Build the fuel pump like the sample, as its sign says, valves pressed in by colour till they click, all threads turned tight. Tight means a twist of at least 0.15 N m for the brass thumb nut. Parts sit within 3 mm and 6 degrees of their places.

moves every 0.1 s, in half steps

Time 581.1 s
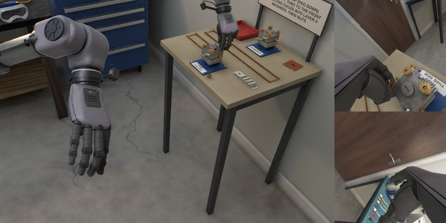C542 R456631356464587465556490418096t515488623i526605624m505606625r484606622l460602603e378603402 L560678551501600501479499598010t514465624i522440625m505441624r488457555l472461551e493582584

L502498498500614502500
L500500498500620502500
L500500498500620502500
L500498496502622504500
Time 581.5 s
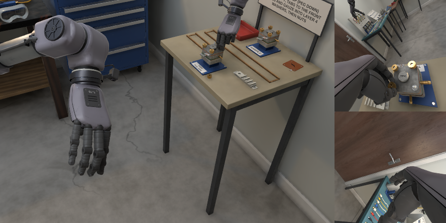C542 R456631356464587465556490418096t515488623i526605624m505606625r484606622l460602603e378604402 L560678551502600499549500587010t515465624i522440625m505441624r488457555l472461551e507591565

L500498496504624504500
L500498496504622502500
L498498496502610502500
L498498496502568504500
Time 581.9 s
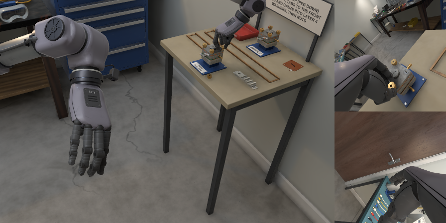C542 R456631356464587465556490418096t515488623i526605624m505606625r484606622l460602603e378604402 L561678551501600498600499510010t515465624i522440625m505441624r488457555l472461551e513597547

L498498496504526504500t504472487l500499500
hold
L498498498
Lt502480492i499511496m500508496
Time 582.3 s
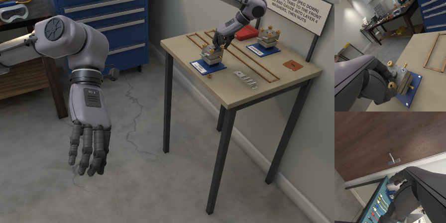C542 R456631356464587466556490418096t515488623i526605624m505606625r484606622l460602603e378603402 L561678551500600500600500498010t515465624i522440625m505442624r488457555l472460551e513598544

L498498500t500494498i500503499m500502499
L498498502502496500500t500501500i500499500m500499500
L498498502502488500500
L498496502500474500500t500501500
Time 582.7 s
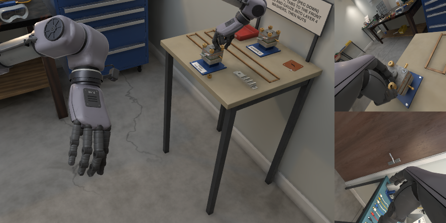C542 R456631356464587466556490418096t515488623i526605624m505606625r484606622l460602603e378603402 L560678551500600500600500504014t515468624i522438625m505440625r488457555l472460551e513598545

L500498502500436500500i500499500m500499500
L500498502500400500500t500501500i500497500m500497500
L498498502500382500500t500501500
L496498502498378500500t500502500
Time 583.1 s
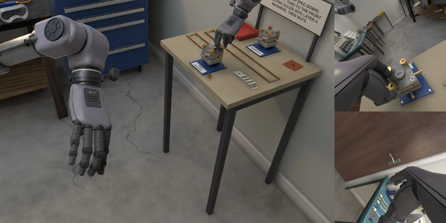C542 R456631356464587466556490418096t515488623i526605624m505606625r484606622l460602603e378603401 L560678551501600501573499568018t515469624i522435625m505437625r488457555l472460551e511593557

L496498500498378500500t500501500i500500499
L498498500498380500500i500501500r500501503l500501502
L498500498498378500500r500502504l500502503
L498500498498380498500m500499500r500501505l500501504
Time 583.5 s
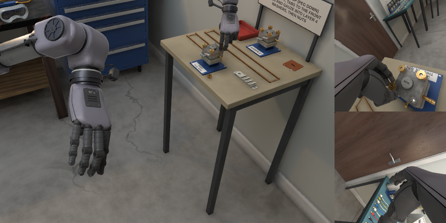C542 R456631356464587466556490418096t515488623i526605624m505606625r484606622l460602603e378603401 L560678551499600502496498600019t515470624i522436625m505437625r488458558l473461553e498585579

L498500498498396498500r500501505l500501504
L498500498498414498500r500501505l500501504
L500500498498420498500r500501505l500501504
L500500498498426498500t500501500i500499500
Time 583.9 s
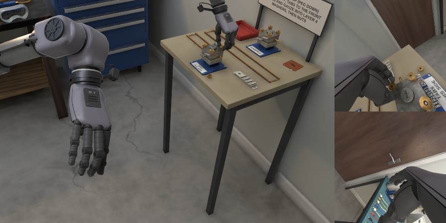C542 R456631356464587466556490418096t515488623i526605624m505606625r484606622l460602603e378603401 L560677551499600500437499578019t515470624i522436625m505436625r489460564l473462558e486580588

L500500498500432498500l500500502
L500500496500434498500
L500500496500432496500
L500500496502430496500r500500501
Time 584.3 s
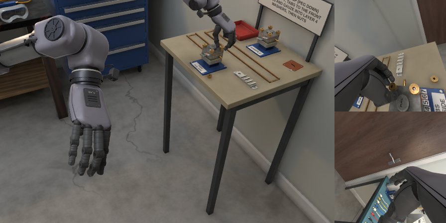C542 R456631356464587466556490418096t515488623i526605624m505606625r484606622l460602603e378603402 L560677550499600499408499540021t515471624i522435625m505436625r489460565l473462559e474586584

L500500498502426498500
L502502498502422498500
L502502500502406498500
L502500498500388498500
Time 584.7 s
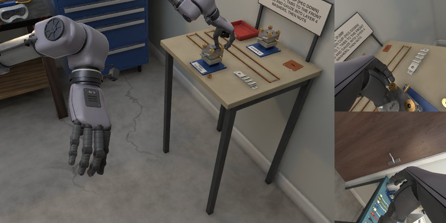C542 R456631356464587465556490418096t515488623i526605624m505606625r484606622l460602603e378603402 L560678550499600499403499477021t515471624i522435625m505436625r489460566l473462559e467595575

L504500498502382498500
L504500500502380500500
L502500500502382500500
L500500500502382502500
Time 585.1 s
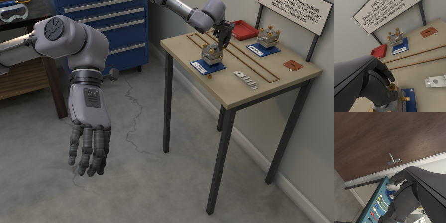C542 R456631356464587465556490418096t515488623i526605624m505606625r484606622l460602603e378603402 L561678551501600499454500411021t515471624i522435625m505436625r489460566l473462559e471606556

L500500500502378502500
L502500500502378502500
L500500500502378502500
L500500500500378502500
